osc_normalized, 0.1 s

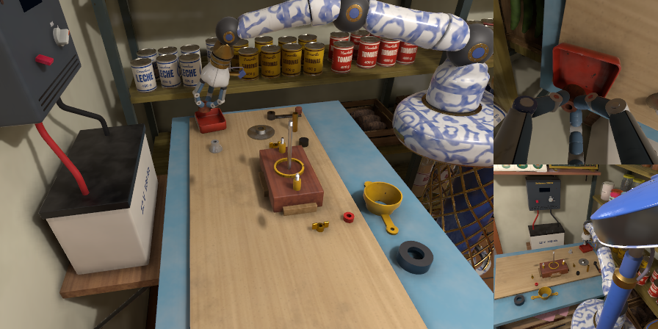R 780 -183 99, 33 -20 -92, 20 97 -13, 12, tips 0 -19 146, 5 3 141, -15 9 145. Base. Camera 771 828 593, -9 -80 -60, -99 14 -5

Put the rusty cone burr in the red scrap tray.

[0.003, -0.002, -0.006, 0.000, 0.000, 0.000, 1.00, 0.000, 0.000, 0.000, 0.000, 0.000, 0.000, 0.000, 0.000, 0.000, 0.000, 0.000, 0.000]
